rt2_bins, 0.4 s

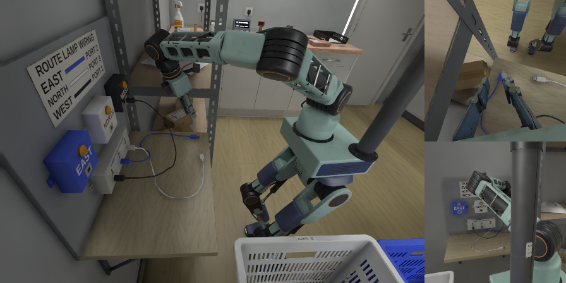R 488 -144 995, -33 -21 -92, -44 90 -5, 30. Base. Camera 548 580 1426, -17 -76 -62, -98 16 7

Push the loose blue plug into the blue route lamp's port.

0 128 128 97 126 126 60 199 128 128 128
